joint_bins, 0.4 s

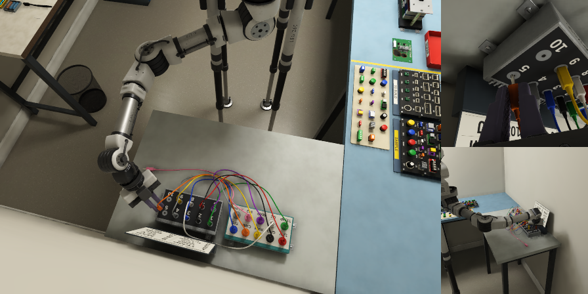R joints 75 82 -87 72 -72 69 125, 811 -299 80, 38 40 -83, -73 69 -1, 11. Torso joints 662. Base. Camera 967 -36 952, -39 -7 -92, -6 100 -5

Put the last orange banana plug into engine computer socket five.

127 123 130 126 131 124 127 0 128 128 128 128
